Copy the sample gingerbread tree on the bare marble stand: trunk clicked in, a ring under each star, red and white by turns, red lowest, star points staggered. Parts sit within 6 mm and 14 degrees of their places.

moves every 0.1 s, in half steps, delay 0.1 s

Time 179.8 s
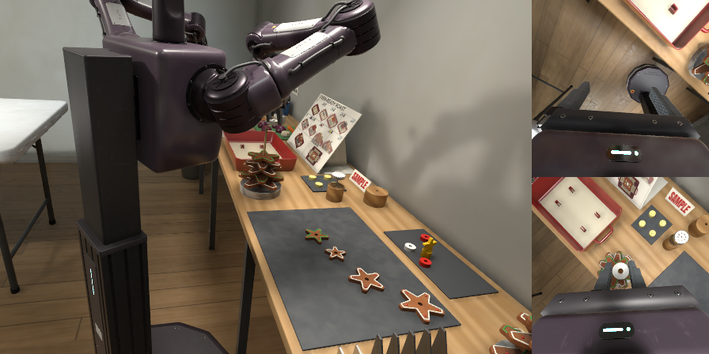C524 R510573536522587545590499457029e541494452 L435578592500600500572500431110e373490552

R490516500
R499508497
hold
hold
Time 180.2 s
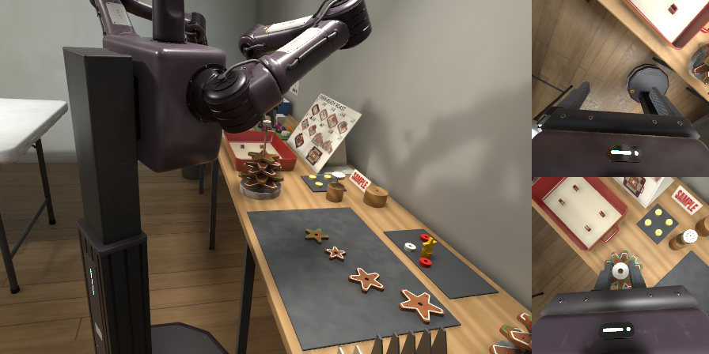C524 R508575537521586545590500457029e541495454 L435578592500600500572500431110e373490552

hold
hold
hold
R502500494
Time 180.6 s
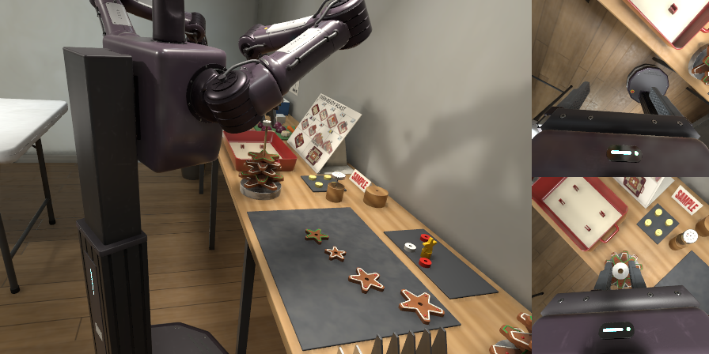C524 R508575537521586545590500457029e541495454 L435578592500600500572500431110e373490552

hold
R501500496
hold
hold
hold
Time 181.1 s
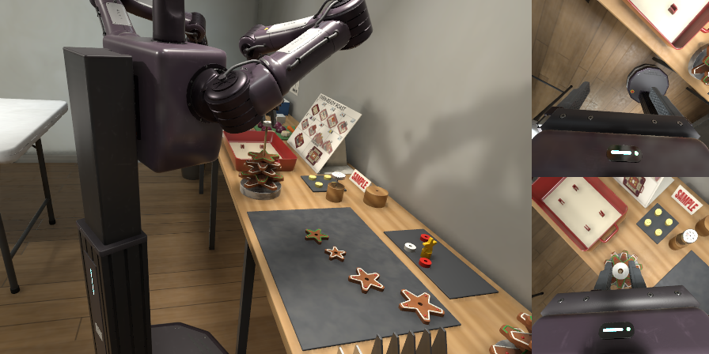C524 R508576537521587545590500457029e541495453 L435578592500600500572500431110e373490552

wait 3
R499500494
R499504494
R498508496
hold
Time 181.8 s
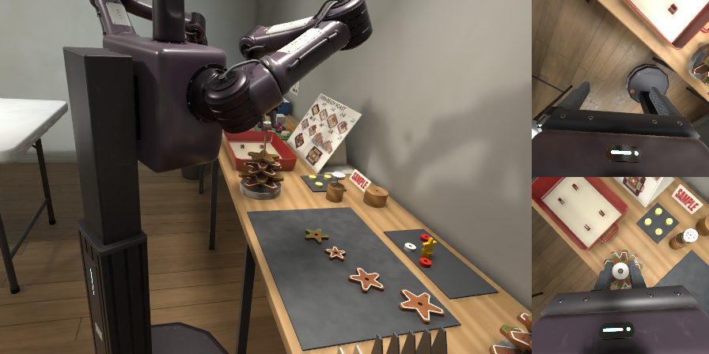C524 R508577537521587545590500457029e541495454 L435578592500600500572500431110e373490552

hold
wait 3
R502504497
R502512497
R499524497
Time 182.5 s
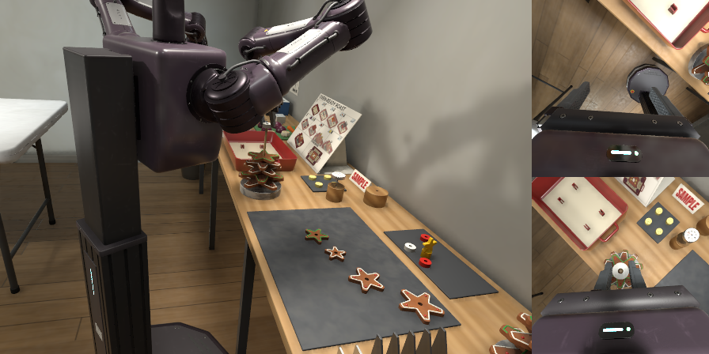C524 R508578537521586545590500457029e542496454 L435578592500600500572500431110e373490552

R498536496
R499558497
R499576497
R501578496
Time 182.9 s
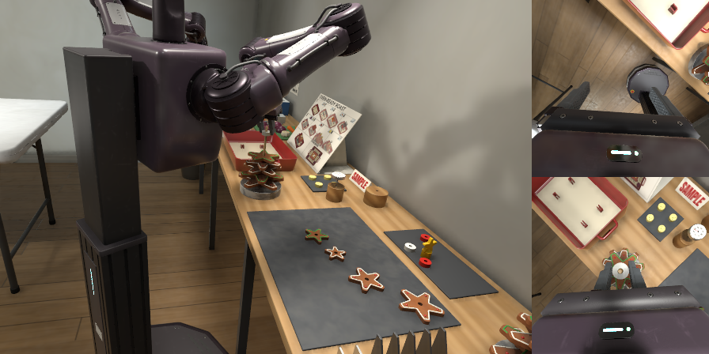C524 R508588537521587545590500457029e543502459 L435578592500600500572500431110e373490552

R501570496e499532526
R499550497
R498528496500500500513
R501510496
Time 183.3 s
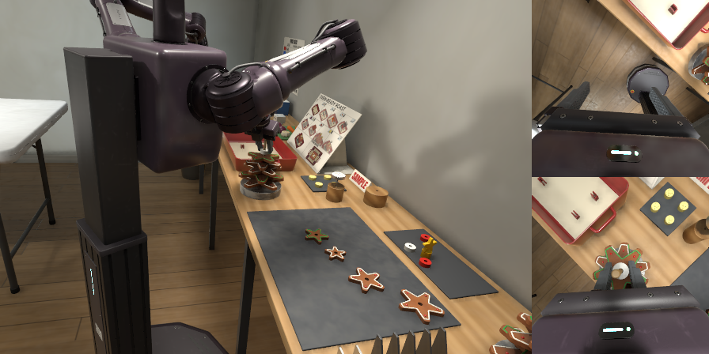C524 R508602537522587545590500457029e543507463 L435578592500600500572500431110e373490552

R501502496
hold
R499500497
hold
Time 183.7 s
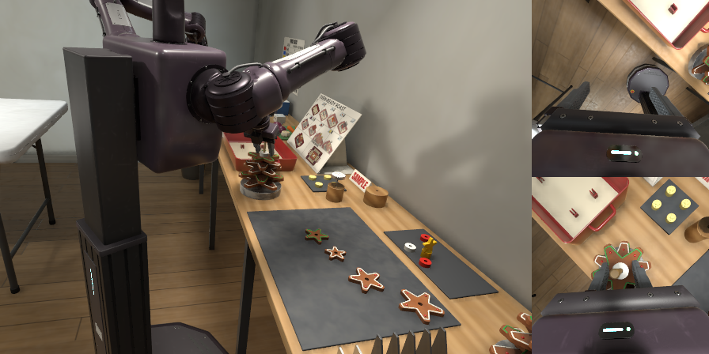C524 R508603537522587545590500457042e543507463 L435578592500600500572500431110e373490552

hold
hold
R492490480
R485480458500500500539
R487466438500504500500
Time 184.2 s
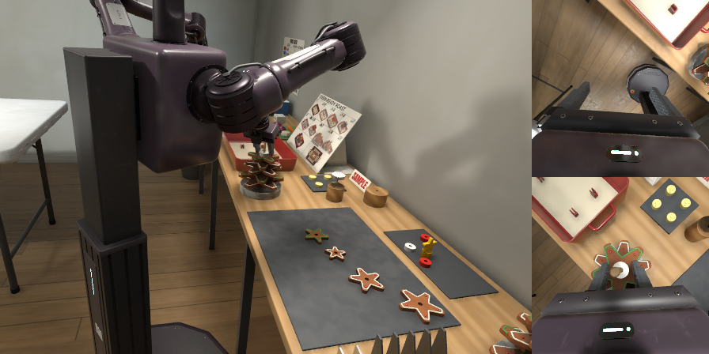C524 R507602534521587545590500457042e543506462 L435578592500600500572500431110e373490552

R501460425500510500500
R544482433500518500500
R584506448500526500500e534504441
R602518454499530502500e534512436
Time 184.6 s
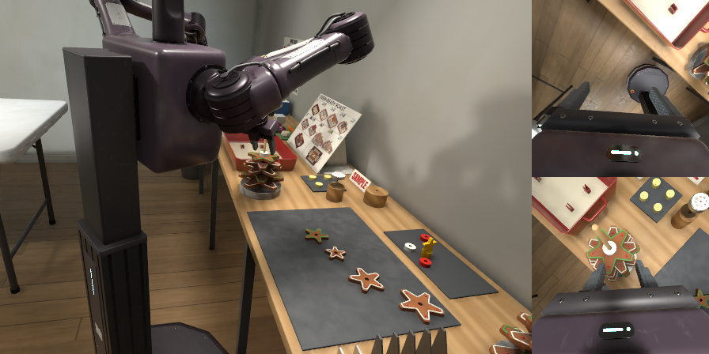C524 R511597520526587543586500449069e548503451 L434578592500600500572500431110e373490552

R602520454500532500500
R596520445500532500500
R589518435498532499500
R583520426498532499500
